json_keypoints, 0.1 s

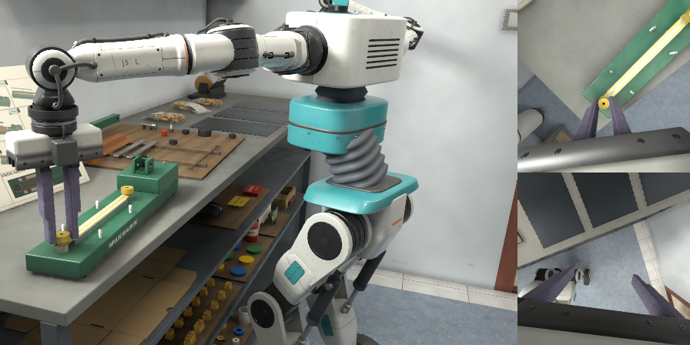R 360 -399 198, 0 0 -100, -13 -99 0, 128. L 47 820 68, 0 0 -100, -18 -98 0, 24. Base. Camera -666 1231 428, 59 -75 -30, -77 -63 5
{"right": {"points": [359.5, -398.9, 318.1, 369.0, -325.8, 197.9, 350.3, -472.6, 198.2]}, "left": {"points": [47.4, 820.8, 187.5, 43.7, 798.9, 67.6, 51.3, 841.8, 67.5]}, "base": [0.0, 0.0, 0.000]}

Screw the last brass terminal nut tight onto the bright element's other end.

{"right": {"points": [359.8, -399.4, 318.0, 369.3, -326.2, 197.9, 350.6, -473.0, 198.1]}, "left": {"points": [47.4, 820.8, 188.5, 42.2, 812.8, 68.5, 54.4, 828.6, 68.6]}, "base": [0.0, -0.1, 0.000]}
